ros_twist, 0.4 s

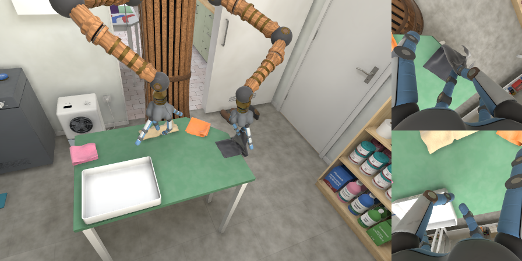R 619 -226 1058, 0 0 -100, 87 50 0, 23, tips 0 -21 179, 146 0 158, 0 21 179, -146 0 158. L 668 230 972, -1 19 -98, -4 98 19, 0, tips 0 9 181, 116 0 177, 0 -8 183, -123 0 175. Base. Camera 1398 -402 1860, -64 30 -70, 34 94 9

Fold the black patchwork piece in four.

right_twist: {linear: {x: 0.000, y: 0.000, z: 0.000}, angular: {x: 0.00, y: 0.00, z: 0.00}}
right_gripper: {position: 0.023}
right_thumb: {thumb_x: 0.000, thumb_y: 0.000, thumb_z: 0.000}
right_index: {index_x: 0.000, index_y: 0.000, index_z: 0.000}
right_middle: {middle_x: 0.000, middle_y: 0.000, middle_z: 0.000}
right_ring: {ring_x: 0.000, ring_y: 0.000, ring_z: 0.000}
left_twist: {linear: {x: -0.001, y: -0.074, z: -0.041}, angular: {x: 0.48, y: 0.02, z: -0.01}}
left_gripper: {position: 0.000}
left_thumb: {thumb_x: 0.000, thumb_y: 0.000, thumb_z: 0.000}
left_index: {index_x: 0.000, index_y: 0.000, index_z: 0.000}
left_middle: {middle_x: 0.000, middle_y: 0.000, middle_z: 0.000}
left_ring: {ring_x: 0.000, ring_y: 0.000, ring_z: 0.000}
cmd_vel: {linear: {x: 0.000, y: 0.000}, angular: {z: 0.000}}
